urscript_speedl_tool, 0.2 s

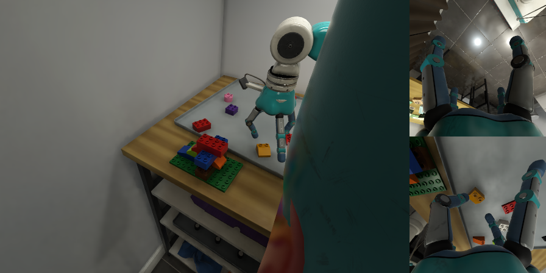R 156 310 380, 0 100 -1, 100 0 3, 45, tips 0 -29 123, 93 0 111, 0 30 123, -96 0 108. L -295 190 -511, 0 100 0, 53 0 85, 126, tips 0 73 123, 73 0 123, 0 -73 123, -73 0 123. Base. Head -58 40. Camera 375, 0 64 77, 100 0 0

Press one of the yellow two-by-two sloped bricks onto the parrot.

speedl(in_tool([0.002, -0.008, 0.094, 0.04, 0.04, 0.03]), a=5) # right
rq_move(162) # right
set_thumb([0.000, 0.000, 0.000]) # right
set_index([0.000, 0.000, 0.000]) # right
set_middle([0.000, 0.000, 0.000]) # right
set_ring([0.000, 0.000, 0.000]) # right
speedl(in_tool([0.000, 0.000, 0.000, 0.00, 0.00, 0.00]), a=5) # left
rq_move(0) # left
set_thumb([0.000, 0.000, 0.000]) # left
set_index([0.000, 0.000, 0.000]) # left
set_middle([0.000, 0.000, 0.000]) # left
set_ring([0.000, 0.000, 0.000]) # left
set_base([0.000, 0.000, 0.00])
set_head([0.00, 0.00])
